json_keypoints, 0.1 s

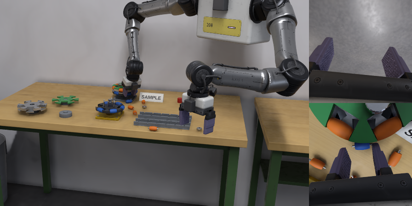R 194 -525 66, -8 -40 -91, -98 22 0, 43. L 563 289 210, 0 0 -100, 0 100 0, 94. Base. Camera 1429 1018 645, -65 -70 -31, -74 67 2
{"right": {"points": [203.8, -477.6, 175.4, 224.5, -531.9, 65.8, 163.2, -518.5, 65.6]}, "left": {"points": [562.9, 288.7, 330.2, 562.9, 345.6, 210.2, 562.8, 231.6, 210.3]}, "base": [0.0, 0.0, 0.000]}

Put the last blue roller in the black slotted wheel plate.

{"right": {"points": [204.9, -477.4, 151.4, 223.2, -532.5, 41.8, 162.6, -516.4, 41.6]}, "left": {"points": [563.0, 289.1, 330.4, 563.0, 346.1, 210.3, 563.0, 232.1, 210.4]}, "base": [0.2, -0.1, 0.000]}
